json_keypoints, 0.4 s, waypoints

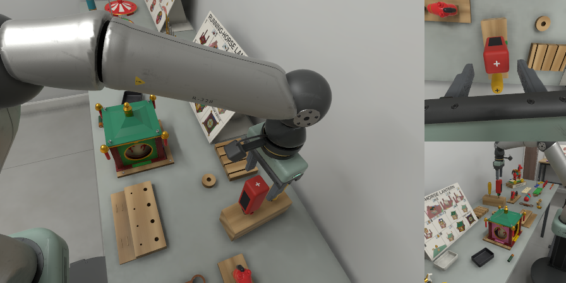R -7 -569 251, 0 0 -100, 99 14 0, 66. Base. Camera -187 -355 684, 55 -27 -79, -35 -93 8
{"arm": {"points": [-6.4, -568.0, 370.7, -49.3, -574.6, 250.9, 35.7, -562.6, 250.5]}, "base": [0.0, 0.0, 0.000]}

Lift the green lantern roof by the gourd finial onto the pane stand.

{"arm": {"points": [44.2, -531.0, 418.7, 3.2, -536.5, 298.9, 84.4, -526.5, 298.5]}}
